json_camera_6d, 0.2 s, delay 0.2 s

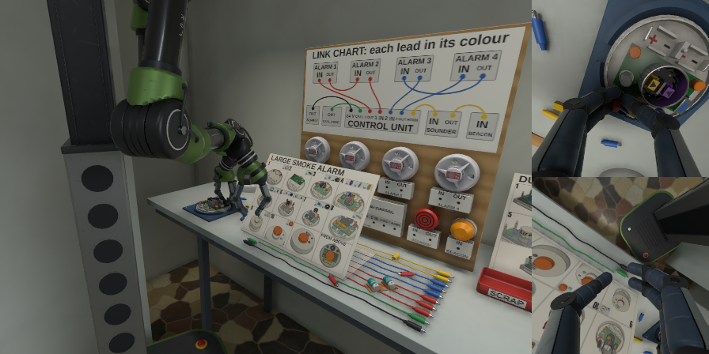R -44 102 879, -4 97 23, -100 -4 4, 21, tips 0 -20 145, 12 18 147, -12 18 146. L -169 101 1242, 4 97 25, -92 -6 39, 2, tips 0 9 146, 12 -8 146, -12 -11 147. Base. Camera 474, 1 -96 -27
{"right": {"position": [-0.044, 0.102, 0.879], "rotation": [-0.044, 0.228, -0.973, -0.998, -0.045, 0.035], "gripper": 0.021, "thumb": [0.000, -0.020, 0.145], "index": [0.012, 0.018, 0.147], "middle": [-0.012, 0.018, 0.146]}, "left": {"position": [-0.169, 0.101, 1.242], "rotation": [-0.392, 0.245, -0.887, -0.919, -0.060, 0.390], "gripper": 0.002, "thumb": [0.000, 0.009, 0.146], "index": [0.012, -0.008, 0.146], "middle": [-0.012, -0.011, 0.147]}, "base": [0.000, 0.000, 0.000]}

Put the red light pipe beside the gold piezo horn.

{"right": {"position": [-0.044, 0.102, 0.879], "rotation": [-0.044, 0.227, -0.973, -0.998, -0.045, 0.035], "gripper": 0.021, "thumb": [0.000, -0.020, 0.146], "index": [0.012, 0.018, 0.147], "middle": [-0.012, 0.018, 0.147]}, "left": {"position": [-0.169, 0.102, 1.242], "rotation": [-0.392, 0.245, -0.887, -0.919, -0.061, 0.389], "gripper": 0.004, "thumb": [0.000, 0.011, 0.146], "index": [0.012, -0.009, 0.146], "middle": [-0.012, -0.013, 0.147]}, "base": [0.000, 0.000, 0.000]}
